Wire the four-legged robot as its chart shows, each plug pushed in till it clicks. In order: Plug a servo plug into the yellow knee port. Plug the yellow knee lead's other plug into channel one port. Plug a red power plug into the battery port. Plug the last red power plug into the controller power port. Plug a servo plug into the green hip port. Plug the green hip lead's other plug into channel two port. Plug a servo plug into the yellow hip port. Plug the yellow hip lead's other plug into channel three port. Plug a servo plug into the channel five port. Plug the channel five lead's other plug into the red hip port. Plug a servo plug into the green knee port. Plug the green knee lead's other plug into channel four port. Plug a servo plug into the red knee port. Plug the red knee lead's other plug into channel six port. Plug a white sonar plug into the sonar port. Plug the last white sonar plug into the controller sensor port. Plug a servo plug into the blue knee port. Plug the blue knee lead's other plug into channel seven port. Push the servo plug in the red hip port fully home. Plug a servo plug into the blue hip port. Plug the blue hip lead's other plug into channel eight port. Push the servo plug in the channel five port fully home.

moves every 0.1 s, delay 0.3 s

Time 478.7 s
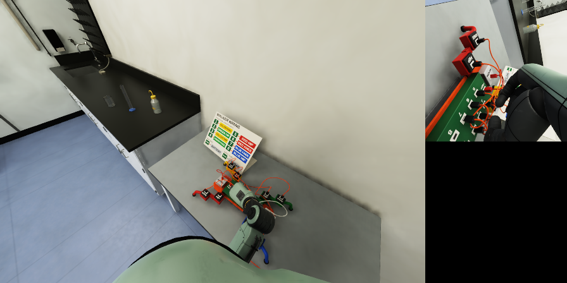C544 R535676332543583536434501575008t522537629i524576631m508552589r486548579e483669234 E476544

R503493505493530503500
R502494504496530502500
R502494503499530502500
R503494503501531502500
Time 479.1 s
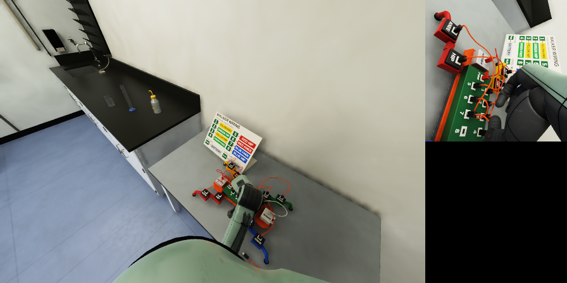C544 R536673332543590502470512595008t522537629i524576631m508552589r486548579e492669244 E476544

R503493503503531502500
R503493503505530501500
R503494503507529500500
R502493504508529500500
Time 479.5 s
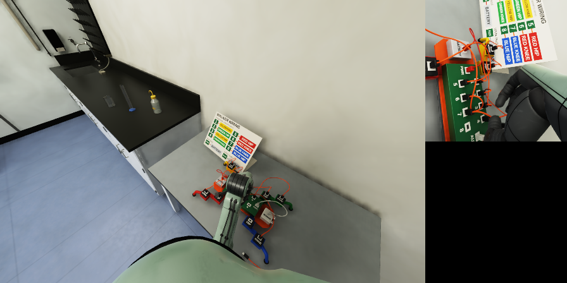C544 R537671333536592482516513598008t522537629i524576631m508552589r486548579e494669251 E476544

R502493504509528501500
R502495502506519500500
R501498501502507500500
R500500500500501500500
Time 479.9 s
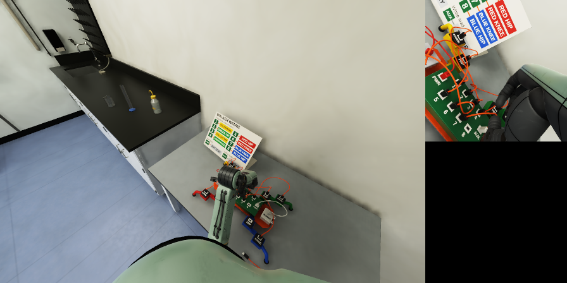C544 R538668334525594478558503582008t522537629i524576631m508552589r486548579e494668256 E476544

hold
hold
Rt500498503i499503504
Rt501487514i497516515
Rt501472520i496534519
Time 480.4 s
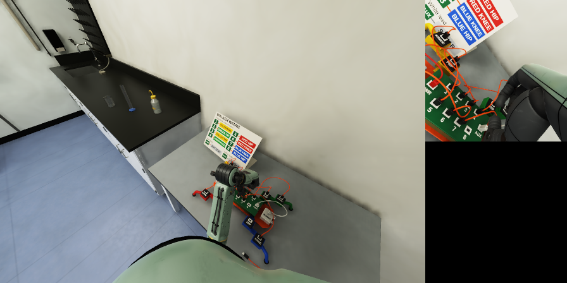C544 R538667335523595479567500574008t522537629i524576631m508552589r486548579e494668258 E476544

Rt501458514i497540511
Rt499467505i499530501
Rt497480499
Rt497492499
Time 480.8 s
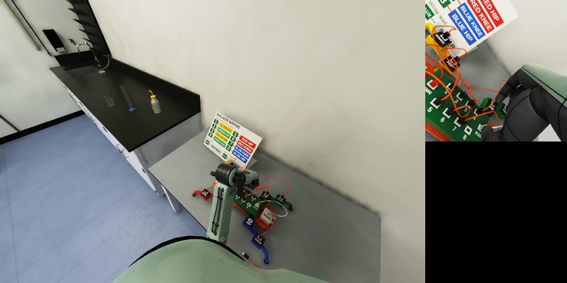C544 R538667335523595479567500574042t523516647i520603650m508552589r486548579e494668258 E476544

Rt498495499
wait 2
R500503500t500501501i500494502
R500507500t500505502i501490502
R500508500t500508501i501488501
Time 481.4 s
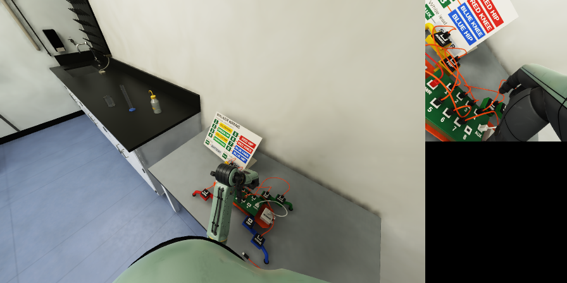C544 R538667334523595479567500574082t520487647i519625648m508552590r486548579e493668258 E476544

R500507500t500510501i500489500
R500507500t500510500i500490499
R500508500t500508499i500490500
R500508500t500506499i500489500
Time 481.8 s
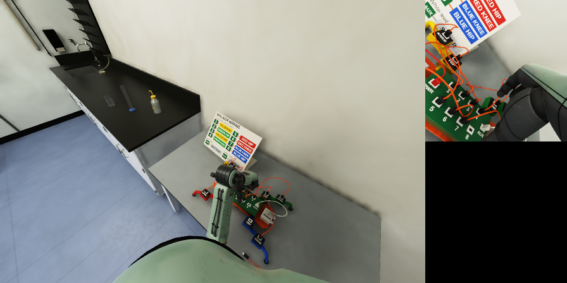C544 R538670335523595479567500574071t520492649i520612650m508552590r486548579e493668257 E476544

R500508500t500507499i500489500
R500508500t500509500i500489500
R500507500t500511500i500490500
R500507500t499511500i500489500
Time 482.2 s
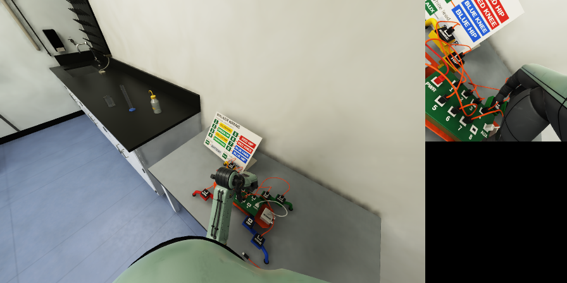C544 R538673335523595479567500574053t520503649i520599650m508552590r486548579e493668254 E476544

R500508500t499511500i500489500
R500508500t500511500i501490500
R500508500t500510500i500496500
R500508500t500510500i500497500
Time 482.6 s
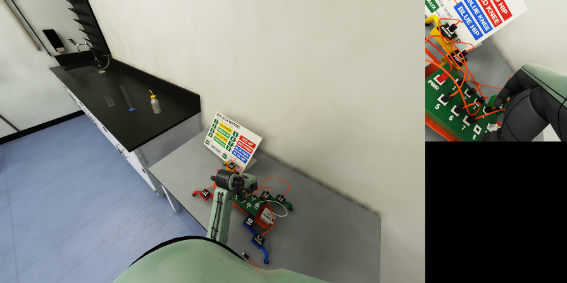C544 R539677335523595479567500574033t519516649i520585650m508552589r486548579e492669252 E476544

R500507500t500510500
Rt501502499i501494499m500500499
R499501499t500499500i500499500m499500500
Rt500501500
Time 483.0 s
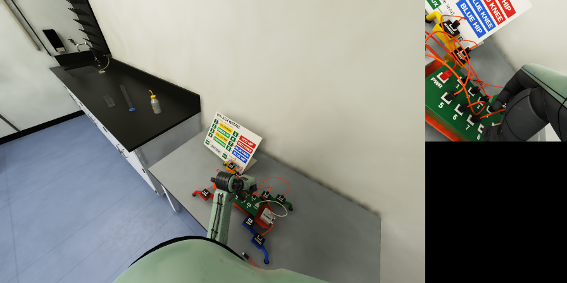C544 R539680335523595479567500574017t519529649i520579650m508552589r486548579e492669250 E476544

R500500500i500499500
Rt501511498i502490498m500500497r500500498
R500501500t500502500i500501500m501500500r500500501
R501507500t500500501r500500501
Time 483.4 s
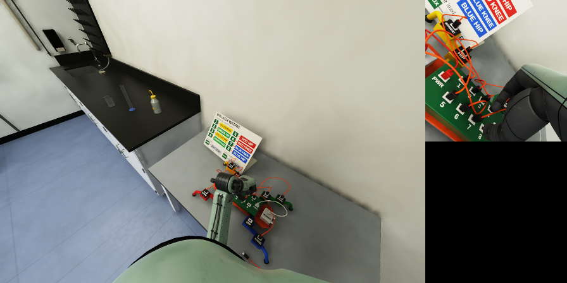C544 R538681334523595479567500574014t520531649i521576650m507552589r486548579e491669249 E476544

R502512501m500500502
R501514501
R500513500
R500511500
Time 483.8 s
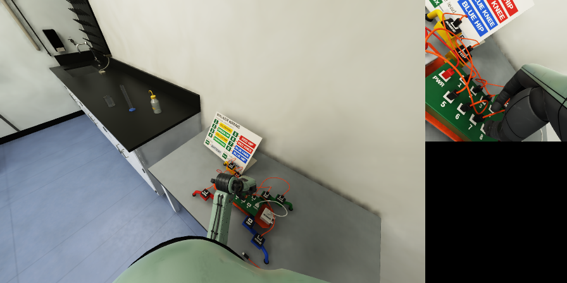C544 R539683335523595479567500574010t520535649i521576650m508552589r486548580e491669249 E476544

R500508500
R500506500
R500504500
hold
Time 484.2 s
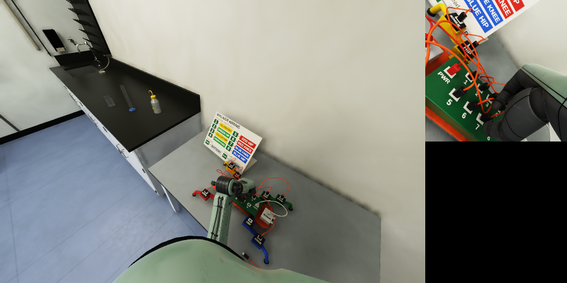C544 R539688335523595479567501574011t520535649i521577650m508552590r486548580e491669246 E476544

hold
Rt500504499i500499500
Rt500508499i500496500
hold
Ri500496500
Rt500503500i501496500
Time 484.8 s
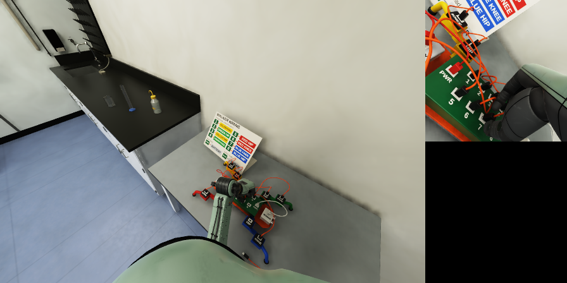C544 R539690335523595479567500574010t520535649i521577650m508552590r486548580e490669245 E476544

Rt500503500i501496500
Rt500498500i501496500
Ri500496500
Rt500504499i500496499
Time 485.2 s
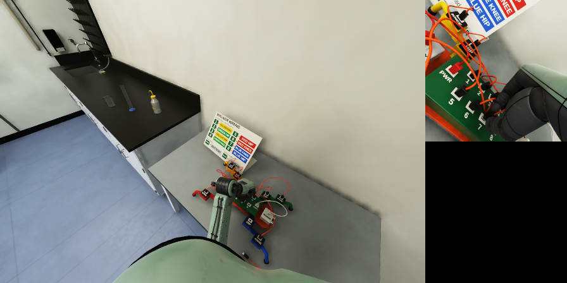C544 R539690335523595479567500574001t520542648i521572650m508552590r486548580e491669245 E476544

Rt501514496i501489495m500500497r500500497
Rt502523493i503482492m500500496r500500496
Rt503523492i504480492
R500500500t502522492m500500496r500500496
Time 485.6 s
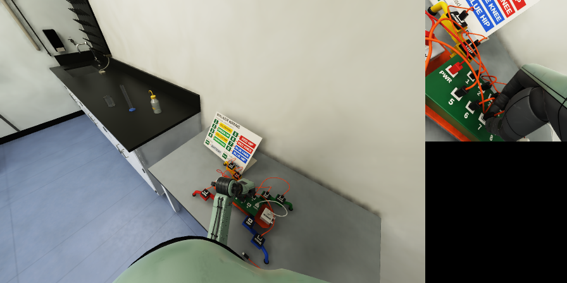C544 R539690335523595479567500574000t520541648i522568650m508552590r486548580e490669245 E476544

Rm500500496
Rm500500496r500500497
Rm500500496r500501497
hold
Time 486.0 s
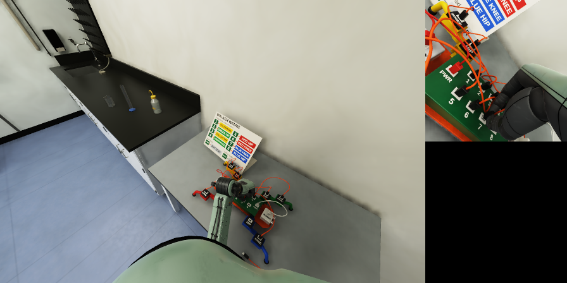C544 R539690335523595479567500574000t520545648i524568650m508552585r486548575e491669245 E476544

Rm500500496r500501497
hold
Rm500501497r500501497
hold
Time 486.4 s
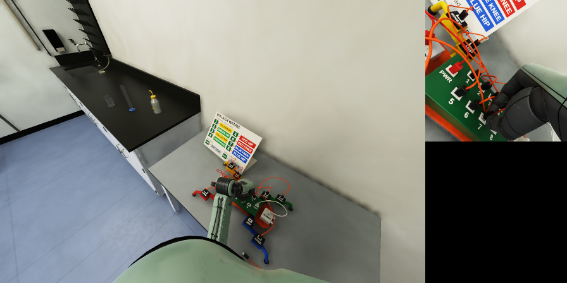C544 R539690335523595479567500574000t520545648i524568650m508553580r486549571e490669245 E476544

hold
R500500499r500501499
R499500498
R499501497
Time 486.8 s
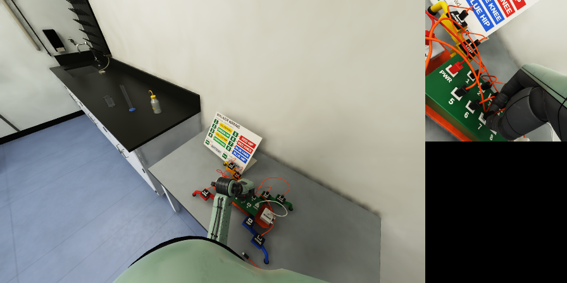C544 R539690335523595479567500574000t520545648i524568650m508553576r486550568e491669245 E476544

R499502498
R499504498
R499505499
R499506499
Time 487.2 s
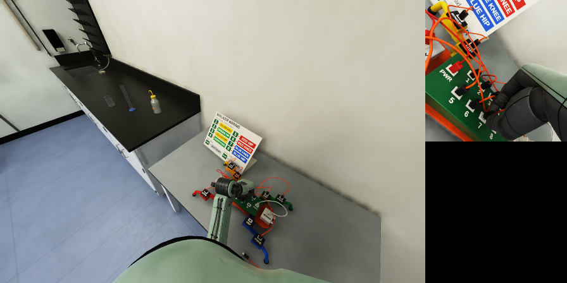C544 R539690334523595479567500574000t520545648i524568650m508554576r486551567e490669244 E476544

R499507498
R499508498
R499509498
R499509498
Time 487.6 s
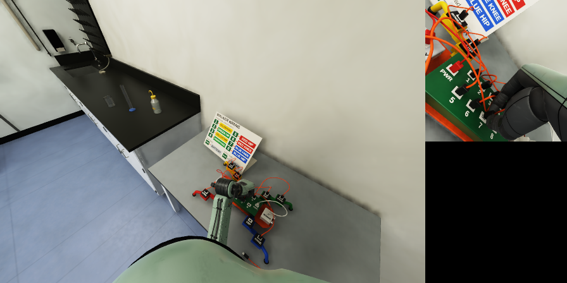C544 R539690334523595480567499574000t520546648i524568650m508554576r486551567e490669244 E476544

hold
hold
hold
R499506498
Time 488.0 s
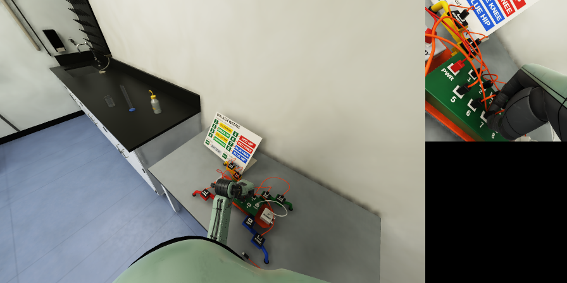C544 R539691334523595480567499574000t519546648i524568650m508554576r486551567e490669244 E476544

hold
R499506497
hold
R499507497
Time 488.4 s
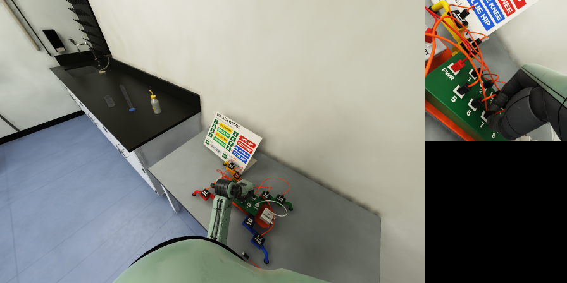C544 R539691334523595480567499574000t519546648i524568650m508554576r486551567e490669244 E476544

R499508497
hold
R499508497
hold
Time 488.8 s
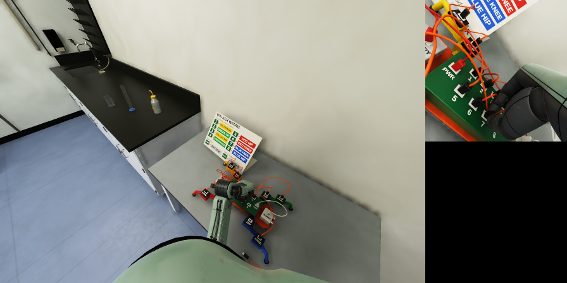C544 R538691334523595480567499574000t519546648i524568650m508554576r486551567e490669243 E476544

hold
R500503499499500500500
R500500500500500500500t502513495i500485494m500500503r500499503
R500499500t501500499i498498498m500499508r500499506
R500498500t501491501i498508500m500498510r500497511
R500489499t501490501i498510501m500500506r500498509
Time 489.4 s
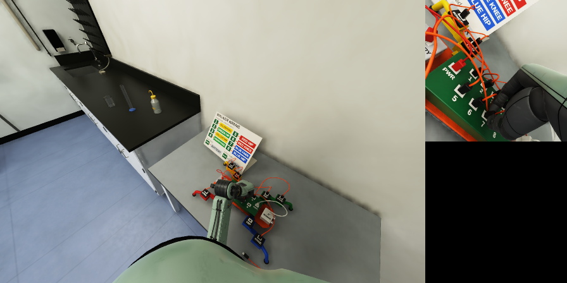C544 R538691334524595480567499574000t519546648i524568650m508554576r486551567e490669243 E476544

R500478500t500490501i498510501m500500503r500499506
R498468501t500496500i499504500m500500503
R493463502500500501500m500500503
R480470505501500502500t500501500i500499500m500500503
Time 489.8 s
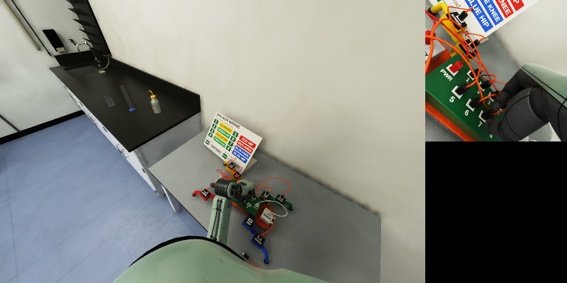C544 R538688334523595480567499574008t520537649i521576650m508552586r486548578e490669243 E476544

R467481508502500503500
R454491511502500504500
R446499513502500504500
R449507512502500504500
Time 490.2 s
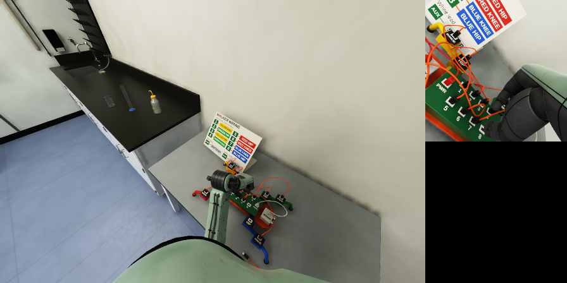C544 R532674335522596482567499574011t519535648i521578650m508552589r486548580e491669251 E476544

R458512511
R475518506501500502500
R490521502
R498514500500500502500
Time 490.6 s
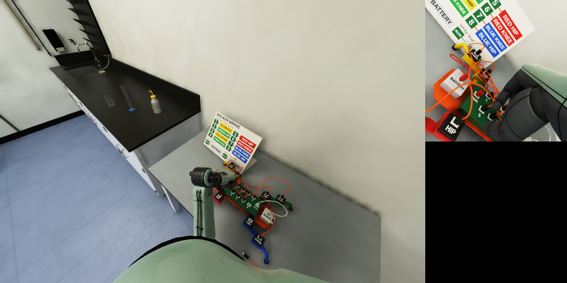C544 R511675341517597486567499574011t519535649i521578650m508552590r486548580e489668254 E476544

hold
hold
hold
R501506501
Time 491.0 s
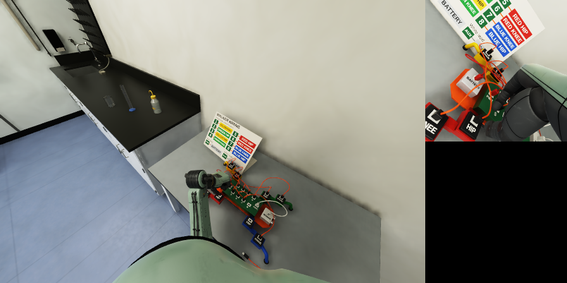C544 R506681342516598486567500574011t519535649i521578650m508552590r486548580e488669252 E476544

R502513502
R501515501
R500513500
R500511500
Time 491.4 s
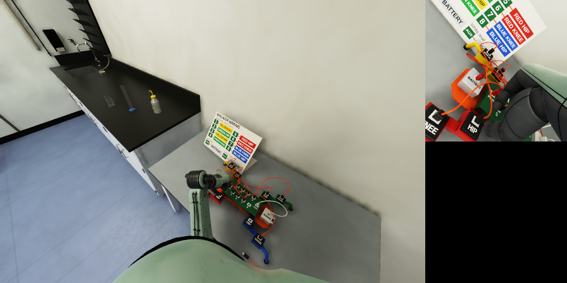C544 R506683342515598486567500574011t519535649i521578650m508552590r486548580e488669251 E476544

R500509500
R500506500
R500503500
hold
